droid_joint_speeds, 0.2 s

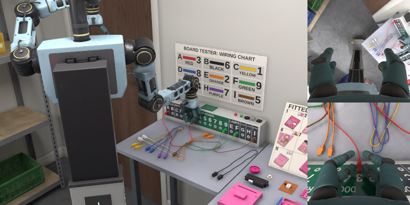R joints 15 1 50 85 -10 -95 -93, 362 -492 70, 1 0 -100, 72 69 0, 17, tips 19 -17 131, 19 17 131, -19 17 131, -19 -17 131. L joints 121 9 -91 82 -60 98 -15, 410 -31 530, 0 0 -100, 0 -100 0, 112, tips 19 66 131, 19 -66 131, -19 -66 131, -19 66 131. Torso joints 864. Base. Camera -1314 -151 936, 91 -8 -40, -11 -99 -5

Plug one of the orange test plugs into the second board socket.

[-0.09, -0.08, 0.20, 0.34, -0.01, -0.17, 0.21, 0.85, 0.000, 0.000, 0.000, 0.000, 0.000, 0.000, 0.000, -0.005, -0.001, 0.000, 0.005, -0.001, 0.00, 0.00, 0.00, 0.00, 0.00, 0.00, 0.01, 0.00, 0.000, 0.000, 0.000, 0.000, 0.000, 0.000, 0.000, 0.000, 0.000, 0.000, 0.000, 0.000, 0.000, -0.001, 0.001, 0.00]
